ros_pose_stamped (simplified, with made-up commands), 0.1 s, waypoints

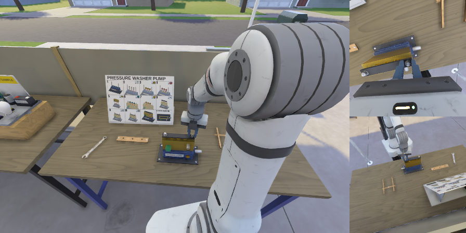R 428 -30 181, 0 0 -100, -42 -91 0, 20. Base. Camera 6 135 703, 73 -13 -67, -18 -98 0
pose: {position: {x: 0.4275, y: -0.0301, z: 0.1813}, orientation: {x: -0.977, y: 0.214, z: 0.002, w: 0.000}}
gripper: {position: 0.0200}
base: {forward: 0.0000, left: 0.0000, turn_left: 0.000}

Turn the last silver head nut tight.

pose: {position: {x: 0.4272, y: -0.0304, z: 0.1810}, orientation: {x: -0.999, y: -0.050, z: 0.002, w: 0.000}}
base: {forward: 0.0001, left: 0.0000, turn_left: 0.000}
